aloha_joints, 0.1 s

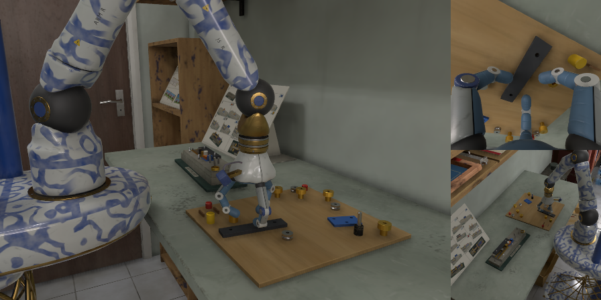R joints 47 30 19 122 -13 31 -102, 389 -181 32, 0 5 -100, 12 99 5, 46, tips 0 -31 133, 27 16 132, -27 16 133. Torso joints 588. Base. Camera 39 -784 351, 42 87 -24, 90 -44 -1
[0.813, 0.516, 0.330, 2.137, -0.226, 0.547, -1.780, 0.33, 0.000, -0.031, 0.133, 0.027, 0.016, 0.132, -0.027, 0.016, 0.133, 0.588, 0.000, 0.000, 0.000]

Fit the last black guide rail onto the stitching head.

[0.785, 0.525, 0.313, 2.131, -0.242, 0.541, -1.755, 0.33, 0.000, -0.032, 0.133, 0.027, 0.016, 0.132, -0.027, 0.016, 0.132, 0.588, 0.000, 0.000, 0.000]
